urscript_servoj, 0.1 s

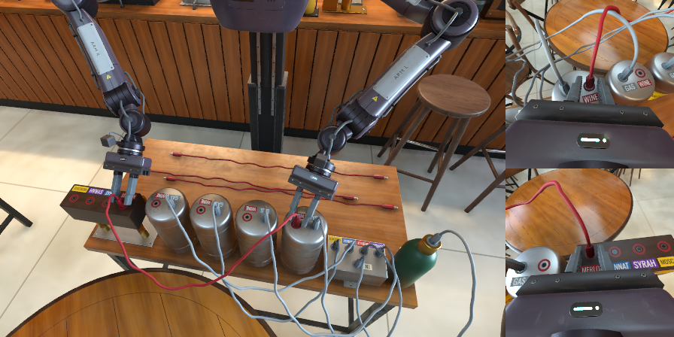R joints 73 56 -117 95 6 -38 102, 623 -284 222, 82 -3 -57, -4 -100 0, 28. L joints 63 56 -103 98 3 -25 84, 608 184 231, 77 -28 -58, -34 -94 0, 28. Torso joints 912. Base. Camera 966 160 859, -61 -14 -78, -19 98 -3
servoj([1.2704, 0.9839, -2.0370, 1.6498, 0.1022, -0.6641, 1.7839]) # right
rq_move(189) # right
servoj([1.1043, 0.9729, -1.7987, 1.7026, 0.0550, -0.4417, 1.4630]) # left
rq_move(189) # left
set_torso([0.912])
set_base([0.000, 0.000, 0.0000])

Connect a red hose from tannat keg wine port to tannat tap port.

servoj([1.2718, 0.9882, -2.0363, 1.6558, 0.1010, -0.6660, 1.7824]) # right
servoj([1.1042, 0.9784, -1.7984, 1.7121, 0.0555, -0.4456, 1.4612]) # left
set_base([0.000, 0.000, 0.0002])
